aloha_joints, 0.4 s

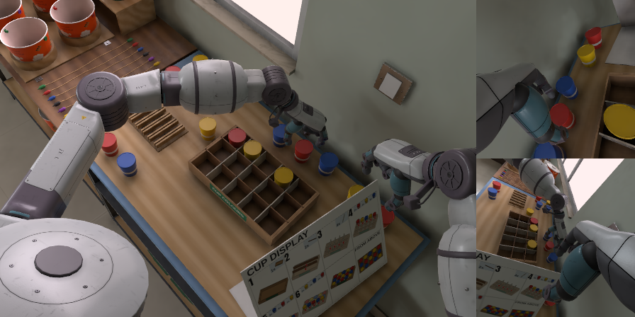R joints 140 73 -78 105 112 -79 -14, 654 -359 389, 0 0 -100, 64 77 0, 48, tips 22 11 153, 22 104 155, 8 55 93. L joints 126 17 -97 70 102 -49 -14, 882 -130 113, -1 0 -100, -45 89 0, 48, tips 21 -11 153, 22 -104 155, 9 -54 93. Torso joints 334. Camera 112 -285 1169, 49 24 -84, 48 -88 2
[2.194, 0.289, -1.687, 1.223, 1.786, -0.856, -0.236, 0.40, 0.021, -0.011, 0.153, 0.022, -0.104, 0.155, 0.009, -0.054, 0.093, 2.447, 1.279, -1.361, 1.830, 1.954, -1.387, -0.243, 0.41, 0.022, 0.011, 0.153, 0.022, 0.104, 0.155, 0.008, 0.055, 0.093, 0.334]

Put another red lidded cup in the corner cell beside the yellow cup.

[2.187, 0.268, -1.698, 1.172, 1.807, -0.838, -0.280, 0.40, 0.021, -0.011, 0.153, 0.022, -0.104, 0.155, 0.009, -0.055, 0.093, 2.450, 1.279, -1.359, 1.829, 1.956, -1.390, -0.242, 0.41, 0.022, 0.011, 0.153, 0.022, 0.105, 0.155, 0.008, 0.055, 0.092, 0.332]
